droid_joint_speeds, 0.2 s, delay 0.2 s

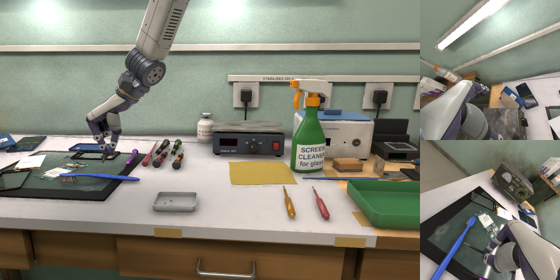R joints -47 126 -3 112 13 19 60, 416 -330 58, 0 -1 -100, 44 90 -1, 0, tips 15 37 125, 17 51 125, 7 45 63, -10 41 57, -22 41 51. L joints 94 8 -67 79 54 -98 62, 625 -36 364, 0 0 -100, -100 0 0, 96, tips 15 12 123, 21 -106 124, 4 -106 125, -13 -107 122, -28 -104 102. Torso joints 662. Base. Camera -316 -272 278, 88 -40 -27, -41 -91 0

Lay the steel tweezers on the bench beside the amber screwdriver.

[1.03, -0.27, -1.26, 0.14, -0.12, 0.20, -0.35, 1.00, 0.006, 0.002, -0.003, 0.000, 0.000, 0.000, 0.000, 0.000, 0.000, 0.000, 0.000, 0.000, 0.000, 0.000, 0.000, 0.00, 0.00, 0.00, 0.00, 0.00, 0.00, 0.00, 0.00, 0.000, 0.000, 0.000, 0.000, 0.000, 0.000, 0.000, 0.000, 0.000, 0.000, 0.000, 0.000, 0.000, 0.000, 0.000, 0.000, 0.000, 0.000, 0.00]
